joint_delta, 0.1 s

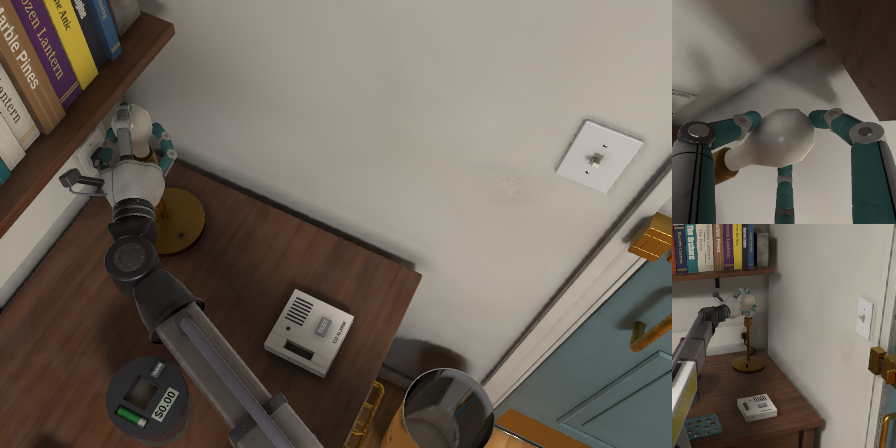R joints -67 143 151 90 31 -30, 536 818 317, 81 58 0, 50 -71 50, 58, tips 0 -36 146, 32 19 146, -32 20 146. Torso joints 595. Camera 84 285 1161, 46 18 -87, 44 -90 4

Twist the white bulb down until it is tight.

R458525525507717492485t500529487i462478479m536477479
